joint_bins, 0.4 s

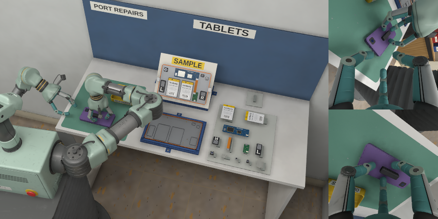R joints 89 41 -92 119 121 -105 28, 431 -162 29, 1 2 -100, 12 99 2, 42, tips 0 -29 146, 25 15 147, -25 14 147. L joints 42 16 -29 108 -133 115 -75, 428 -26 68, -16 -78 -60, -12 -59 80, 51, tips 0 33 147, 29 -17 147, -29 -17 147. Torso joints 257. Base. Camera -597 -644 1499, 60 10 -79, 17 -99 0

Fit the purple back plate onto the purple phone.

128 128 128 128 128 128 128 80 128 127 128 128 128 128 128 128 128 129 130 130 131 130 130 130 125 128 136 128 134 124 128 122 124 128 128 128 128 128
